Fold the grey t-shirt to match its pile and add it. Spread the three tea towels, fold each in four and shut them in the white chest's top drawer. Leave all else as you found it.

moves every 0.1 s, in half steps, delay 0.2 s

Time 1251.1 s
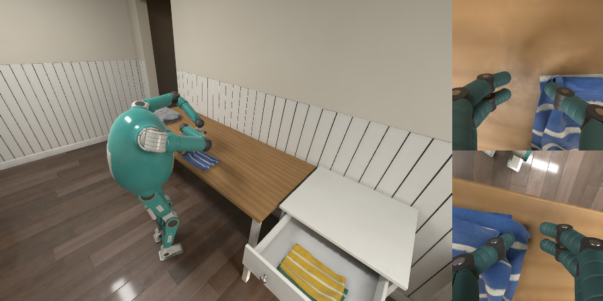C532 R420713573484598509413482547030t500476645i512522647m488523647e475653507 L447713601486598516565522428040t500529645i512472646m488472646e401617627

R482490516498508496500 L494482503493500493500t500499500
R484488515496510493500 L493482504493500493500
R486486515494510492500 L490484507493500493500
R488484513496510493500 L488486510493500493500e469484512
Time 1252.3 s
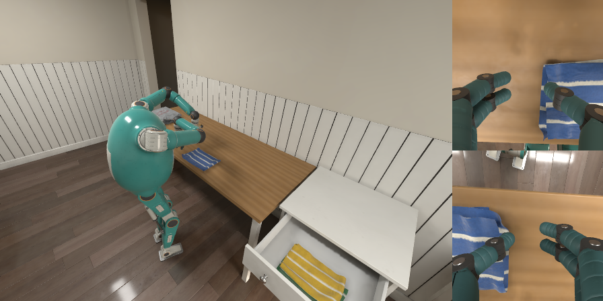C532 R413704580496600503421495561030t500476645i512522647m488523647e463646520 L442703605497600503567504426039t500528645i512472646m488472646e384610633

hold
R510486493499506499500 L494490500500508500500
R521470481497514497500 L490478499499516499500
R533458468497524494500 L486468498497524497500
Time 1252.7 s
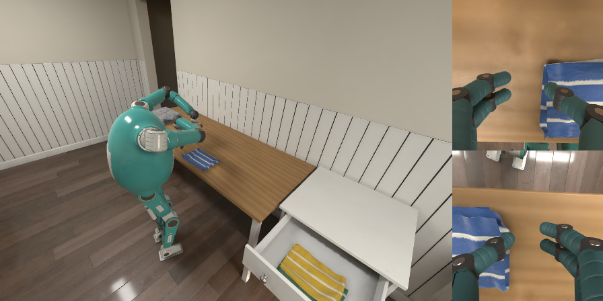C532 R413703580496600503422495562030t500476645i512522647m488523647e463645520 L442702606498600502567503426039t500528645i512472646m488472646e383609634

R540458458497530494500t500497500i500504500m500504500 L483468495497530497500t500504500i500497500m500497500
R542468455496532496500 L483472492497530497500
R539482455499534499500t500497500i500504500m500504500 L487480488499526499500t500504500i500496500m500496500
R539490455500536500500t500495500i500505500m500505500 L488486486500524500500t500505500i500495500m500495500
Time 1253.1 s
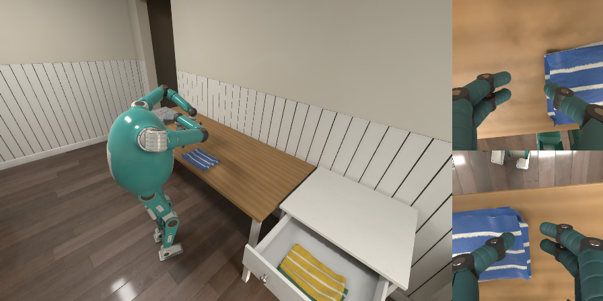C532 R420695574500600501433499574031t500475645i512523647m488523647e470642516 L439696605500600501554501416040t500529645i512472646m488472646e378606635

R541490456500534500500t500496500e541498459 L490488488500524500500i500495500
R541492456499534499500t500493500i500507500m500507500e544478462 L488490486500524500500t500506500i500494500m500494500
R538494456499534499500t500497500i500504500m500503500e541476462 L487490488500524500500
R537496458499536501500t500493500i500507500m500507500e537490458 L487494488501524501500t500507500i500493500m500493500
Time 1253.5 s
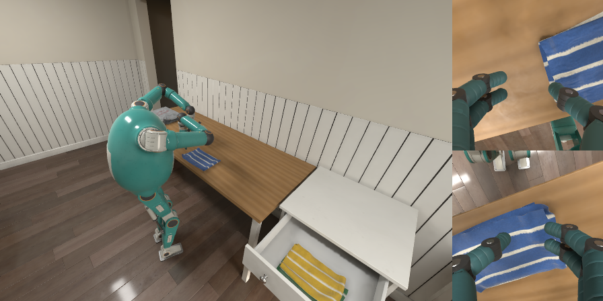C532 R430692563500600501457500590043t500470645i512529647m488529647e481641506 L436692602500600500534500406052t500535645i512466646m488466646e374604635

R534496461499534501500t500496500i500504500m500504500 L487494488501524501500t500504500i500496500m500496500
R527498471500526500500t500494500i500506500m500506500 L491498489499518501500t500505500i500495500m500495500
R518500481500516500500 L494498495500512500500
R508500491500508500500 L496500496500506500500
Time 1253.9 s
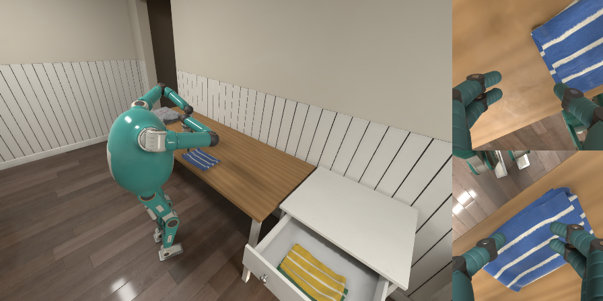C532 R438691554500600500481500598055t500463645i512535647m488535647e488640497 L433691599500600501517501401064t500541645i512460646m488460646e374604635

hold
Lm500499500
hold
B499499501
